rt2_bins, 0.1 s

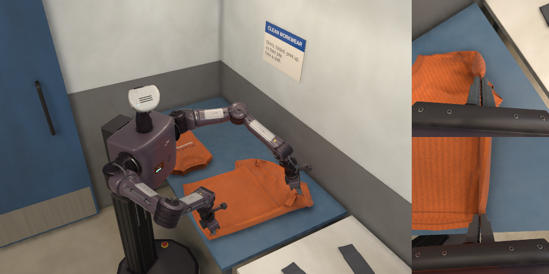R 385 20 848, 11 18 -98, 86 -52 0, 3. L 682 399 933, 36 17 -92, 33 -94 -4, 2. Base. Camera 942 -976 2237, -41 70 -58, 87 50 -1

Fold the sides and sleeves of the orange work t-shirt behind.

0 127 129 128 128 128 128 242 124 131 130 132 132 118 255 128 128 128
